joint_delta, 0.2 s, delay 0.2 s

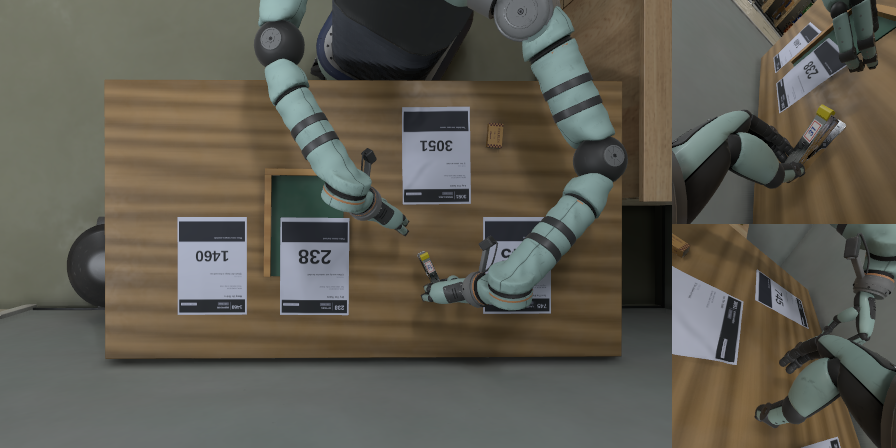R joints 107 5 -58 46 115 -77 -5, 559 211 73, 0 0 -100, 8 100 0, 54, tips 13 6 104, 17 73 105, 4 72 105. L joints 75 79 -46 76 127 -78 -6, 633 373 83, 0 0 -100, -76 65 0, 11, tips 15 -26 105, 16 -49 105, 4 -49 105. Torso joints 139. Base. Camera 631 109 1313, 0 2 -100, -50 87 2

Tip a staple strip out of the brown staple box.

R499504498511497502506501t500500500i500500500m500500500 L499504501507500501503489t502479493i500514494m500506497 B495494516
